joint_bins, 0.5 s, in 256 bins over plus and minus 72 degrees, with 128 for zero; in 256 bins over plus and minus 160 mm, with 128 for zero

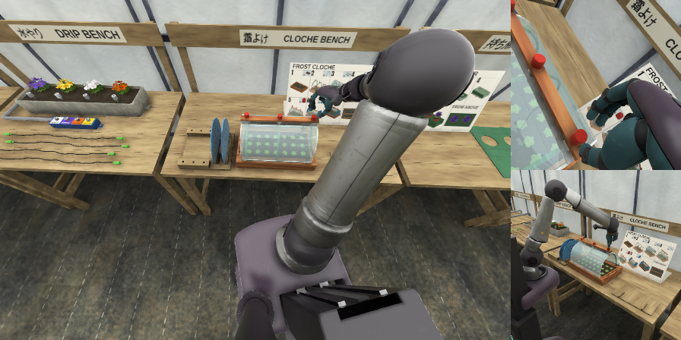R joints 41 26 0 96 55 50 -96, 525 -225 268, 11 7 -99, 93 36 13, 30, tips 15 24 124, 24 69 125, 7 69 125, -10 40 66, -21 39 60. Torso joints 737. Base. Camera 8 138 787, 50 -11 -86, -21 -98 0

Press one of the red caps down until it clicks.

135 139 133 112 122 154 110 81 128 128 128 128 128 128 128 128 128 128 128 128 128 128 128 128 128 128 128
